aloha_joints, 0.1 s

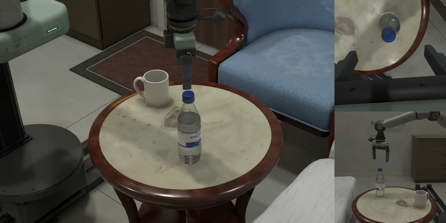R joints -18 58 -23 55 21 71 129, 719 84 833, 0 0 -100, 74 -67 0, 110. Torso joints 418. Camera 1498 -808 1545, -56 60 -57, 75 66 -4
[-0.306, 1.005, -0.409, 0.966, 0.362, 1.236, 2.260, 1.00, 0.418]

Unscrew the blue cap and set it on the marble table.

[-0.310, 1.055, -0.432, 0.917, 0.395, 1.241, 2.415, 1.00, 0.418]
